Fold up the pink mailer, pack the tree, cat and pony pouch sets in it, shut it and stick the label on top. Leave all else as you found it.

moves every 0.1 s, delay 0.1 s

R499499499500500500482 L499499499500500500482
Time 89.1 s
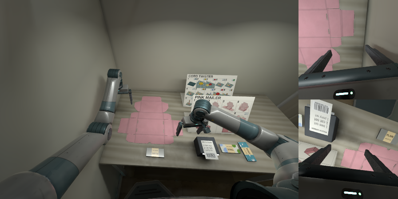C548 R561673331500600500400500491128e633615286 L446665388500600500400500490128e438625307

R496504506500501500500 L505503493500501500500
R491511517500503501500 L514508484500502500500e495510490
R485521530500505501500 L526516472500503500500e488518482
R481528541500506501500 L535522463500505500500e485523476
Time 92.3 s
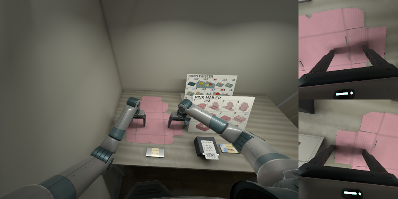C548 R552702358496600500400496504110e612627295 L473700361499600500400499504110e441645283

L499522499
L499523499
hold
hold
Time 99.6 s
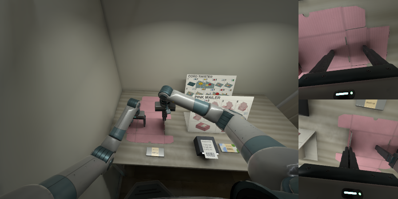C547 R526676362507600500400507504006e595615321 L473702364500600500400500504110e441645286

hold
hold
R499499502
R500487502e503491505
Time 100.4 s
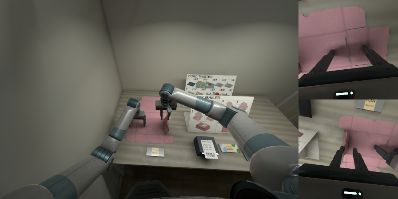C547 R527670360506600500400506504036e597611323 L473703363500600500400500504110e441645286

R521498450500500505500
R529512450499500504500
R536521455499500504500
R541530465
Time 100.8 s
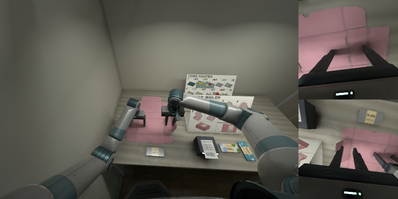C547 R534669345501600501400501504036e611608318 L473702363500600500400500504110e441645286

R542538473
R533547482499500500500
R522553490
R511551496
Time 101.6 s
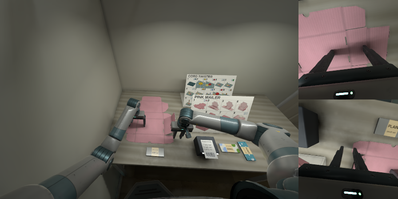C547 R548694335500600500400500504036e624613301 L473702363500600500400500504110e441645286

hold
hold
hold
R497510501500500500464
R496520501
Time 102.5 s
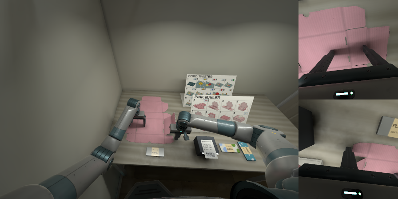C547 R547700335500600500400500504000e622616300 L473702363500600500400500504110e441645286

R490503502
R494500502
R494495502
R493489502
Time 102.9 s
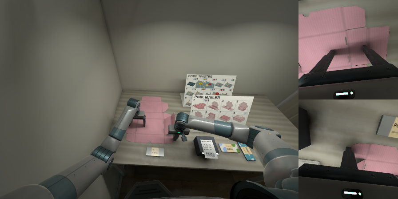C547 R546703335501600500400501504000e620618301 L473702363500600500400500504110e441645286

R491482502
R489478502
R485476502
R481476503
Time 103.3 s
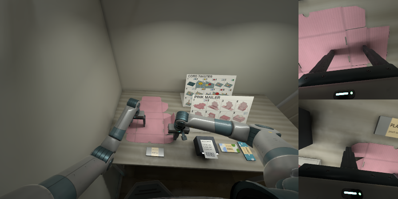C547 R545700335501600500400501504000e620617302 L472702363500600500400500504110e441645286

R475476503
R469478503
R464482503
R460489504
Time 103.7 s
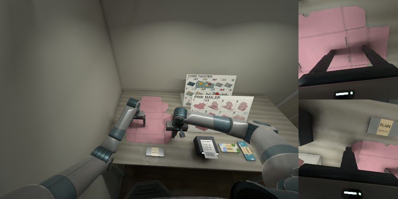C547 R540690335501600500400501504000e617615306 L472702364500600500400500504110e440645286

R460497504e469513513
R462502504e467514511
R464509503
R466516503
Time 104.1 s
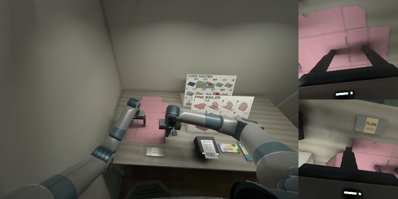C547 R529688336500600500400500504000e608619310 L473702363500600500400500505110e441645286

R470523503
R475528502
R482532502
R488531502
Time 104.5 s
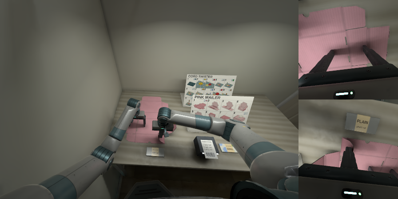C547 R518694336500600500400500504000e599623312 L473702363500600500400500504110e441645286

R493524502
R497511502
R498491501
R500474503
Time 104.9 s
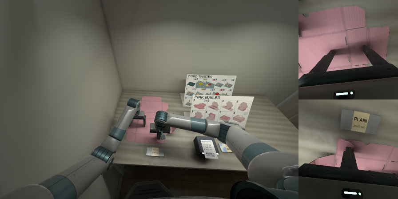C547 R515701336500600500400500504000e595626311 L473702363500600500400500504110e441645286

R506457508e509484510
R516449516e516478512
R531460527
R542477538
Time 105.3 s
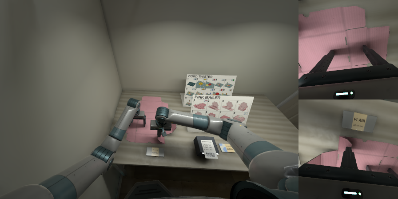C547 R517690338500600501400500504000e598622314 L473703363500600500400500504110e441645286

R542494551
R535505561
R522510568
R513514572
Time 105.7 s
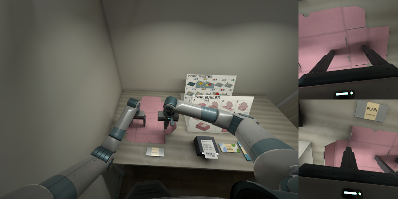C547 R529685351500600500400500504000e605615316 L473702363500600500400500505110e441645286

R507515574
R507516572e467494521
R519518561e477496514
R533522547
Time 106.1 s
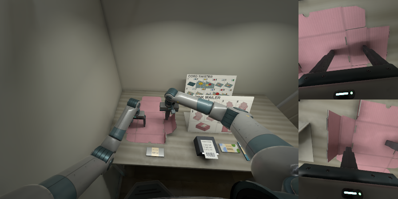C547 R532689371500600500400500504000e598611322 L473702363500600500400500504110e441645286

R545526528
R548528513
R536529504
R521527501
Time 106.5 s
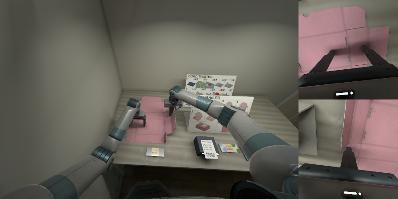C547 R544696385500600500400500504000e598611323 L473703363500600500400500504110e441645286

R506520501
hold
hold
hold
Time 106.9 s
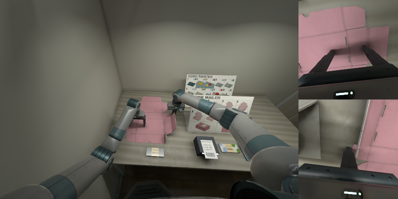C547 R549703385500600500400500504000e599613321 L473703363500600500400500505110e441645286

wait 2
R495501501
R491501501
R490501502
R492500502
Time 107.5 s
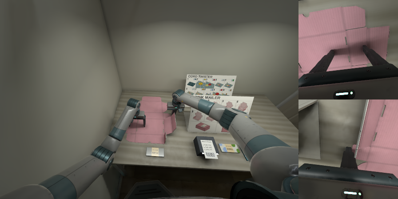C547 R548703385500600501400500504000e598613321 L473703363500600500400500504110e441645286

R494495502
R494489502
R492482502
R489478502
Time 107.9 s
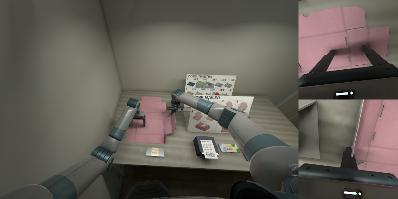C547 R548702385501600500400501504000e597613322 L473703363500600500400500504110e441645286

R485476502
R481475503
R475476503
R469478503
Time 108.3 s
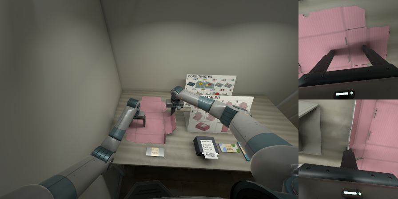C547 R545695386501600500400501504000e598610323 L473703363500600500400500504110e441645286

R464483504e481499510
R460489504e476502510
R460498504e472505509
R461502504e471505509
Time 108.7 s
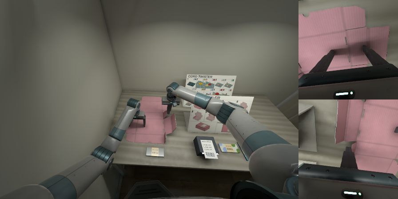C547 R536688386500600500400500504000e594608326 L473703363500600500400500505110e441645286

R464509503
R466516503
R470523503
R475528502
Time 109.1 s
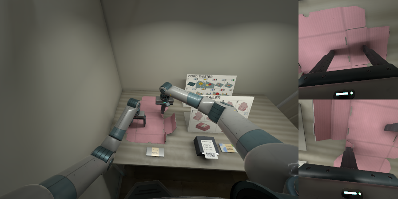C547 R525690386500600500400500504000e585610329 L473702363500600500400500505110e441645286

R482532502
R488532501
R494524501
R498512501
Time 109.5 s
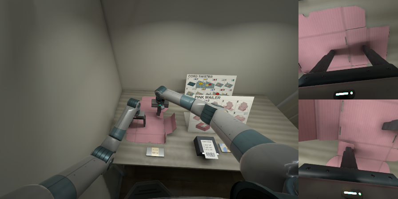C547 R518698387500600500400500504000e576613329 L473702363500600500400500504110e441645286

R499492502500500500500
R499476501
R500456501
R503443497e521481507
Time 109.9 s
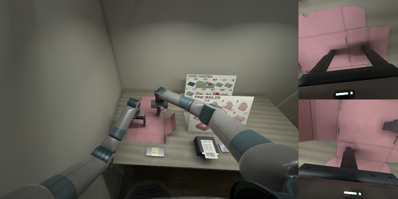C547 R517698387500600500400500504000e576613329 L473702363500600500400500504110e441645286

R511441487e532483502
R520446476
R531455466
R537461460
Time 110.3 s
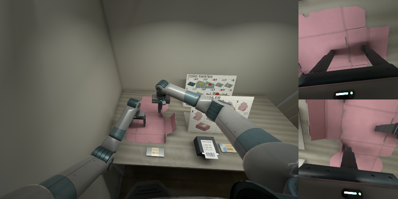C547 R520681383500600501400500504000e585608330 L473702363500600500400500504110e441645286

R542470456
R546478454
R550488454
R550495456
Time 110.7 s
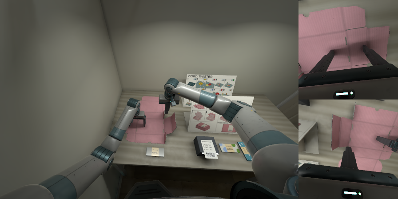C547 R530670372500600502400500504000e603604324 L473702363500600500400500504110e441645286

R545499462
R536501470
R523501481
hold
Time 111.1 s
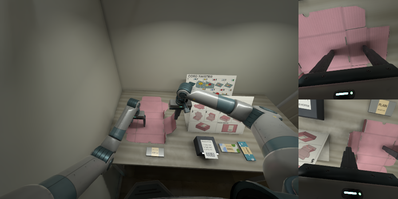C547 R546668358500600501400500504000e619602315 L473702363500600500400500504110e441645286

hold
R500501501
hold
hold
L499514498
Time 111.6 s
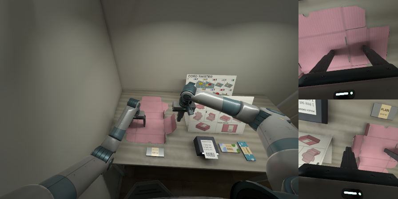C547 R550668355500600501400500504000e622602312 L473702363500600500400500504110e441645286

L502507498
L513505495
L528505491
L541505487
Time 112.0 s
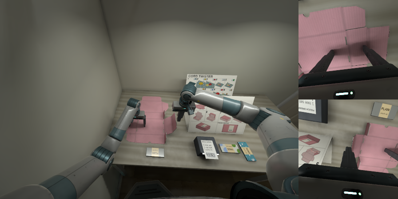C548 R550668354500600500400500504000e623601311 L474702362500600500400500504110e442645284

L548505484
L550505484500500500500
L549505485
L544505487
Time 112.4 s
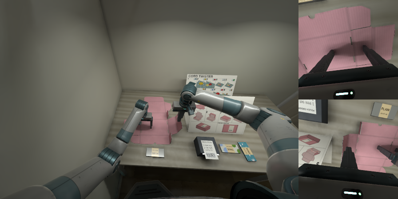C548 R550668354500600500400500504000e623601310 L488702358500600500400500504110e449646282

L538505488e519496501
L526505491e510496502
hold
hold
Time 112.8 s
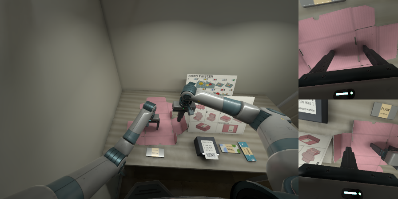C548 R550668354500600500400500504000e623601310 L499702355500600500400500504110e456645282

hold
hold
hold
L510505494500505500500
L520505491500510500500e504497505
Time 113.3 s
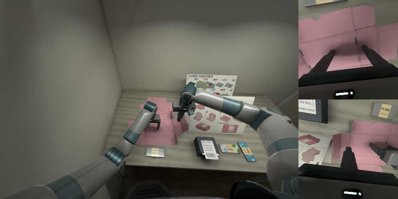C548 R550668354500600500400500504000e623601310 L500702355500600500400500504110e456645282

L527505488500513500500e502495508
L526503489500513500500e502495509
L518492491
L507480494
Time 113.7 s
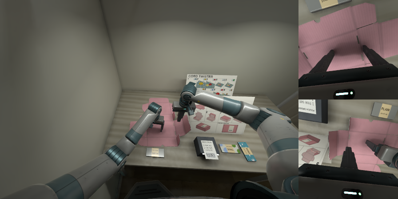C548 R550668354500600500400500504000e623601310 L507702353500600500401500516110e457643284

L489471500500500499500
R496499499500500501500 L470469504500495499500
R484502499500500505500 L453476507499492498500
R468506501500500511500e492514497 L447484509499490498500
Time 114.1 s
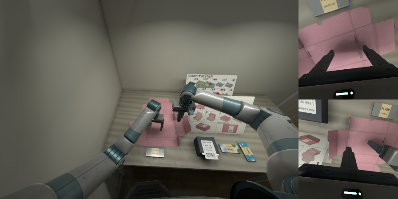C548 R549668354499600500400499504000e622601310 L504694352501600500401501516110e454643284

R451509502501500517500 L450491509499490498500
R439511503501500522500 L460494507500492498500
R433512503502500525500 L474496503500495499500
R432514503502500525500 L486498501
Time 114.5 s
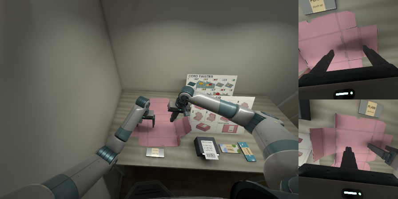C548 R535671354482598500402482504000e620606309 L490691355503600500400503506110e446645284

R440526502502500522500 L495499499500499500500
R452538502502500518500 L498500499
R470546501501500512500
R484544500
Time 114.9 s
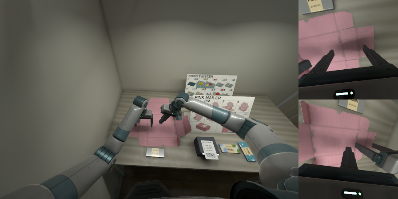C548 R518678355461592501408461504000e614615306 L487691355504600500400504504110e444645284

R494531499
hold
hold
hold
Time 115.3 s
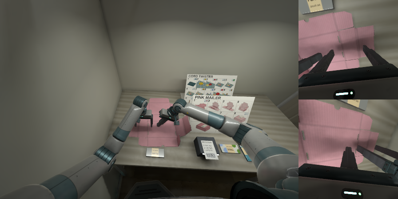C548 R514690355456590501410456504000e611621303 L487691355503600500400504504110e444645284

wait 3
R499498498
R499497497
hold
R499498497
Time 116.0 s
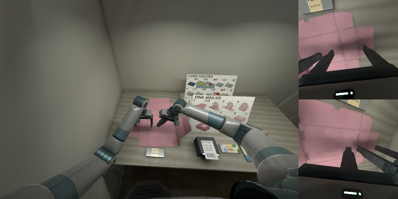C548 R514689355456590502410456504000e612621303 L487691355503600500400503504110e444645284

hold
hold
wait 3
R499499499 L498499499 B500499500
R498499499 B500498500
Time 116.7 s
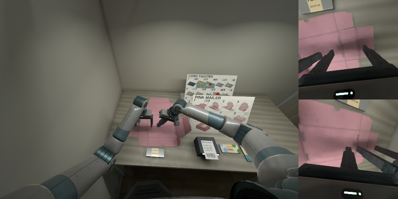C548 R514689355456590502410456504000e612621303 L487691355503600500400504504110e444645284

R497499499 L497499499 B500497501
R496499499500501500500 L496499499 B499497501
R495499499 L495499500 B499496501
R494499499 L494499499 B499495501
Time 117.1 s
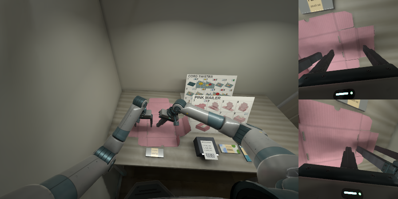C548 R513689355456590502410456504000e611621303 L486691355503600500400503504110e443645284

R493499499 L493499499 B500494502
R493499500 L493499500500501500500 B499493502
R493499500 L492500500 B499492502
R492499499 L491499500 B499492502
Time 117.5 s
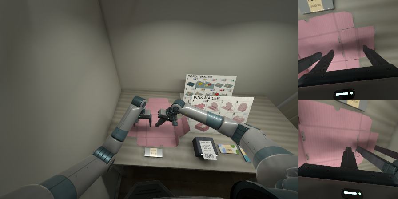C548 R512689355456590502410456504000e610622304 L485691355504600500400504505110e442645284

R491499499500501500500 L491499499 B499491502
R489499499 L490499500 B499490502
R488499499 L489499500 B499490502
R489499499 L489499500500501500500 B499489503
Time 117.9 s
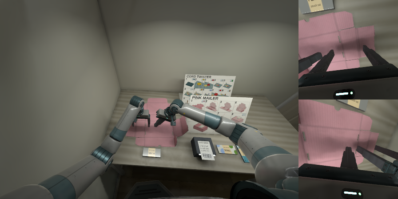C548 R510689355456590502410456505000e608622304 L482691356503600500400504505110e441645283

R488499499 L488499500 B498488503
R487499499501501500500 L487499500 B498487503
R487499499 L487499500500501500500 B498488503
R486499499 L486499500 B499487503
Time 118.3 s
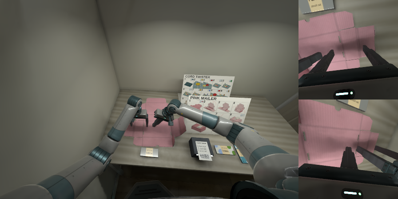C548 R506689355456590502410456505000e606623305 L479691356504600499400504506110e438645283

R485499499500501500500 L485500500500501500500 B499486503
R484499500 L484499501 B498485504
R485499500 L485499501500501500500 B498485504
R484499499500501500500 L484499500 B498484504
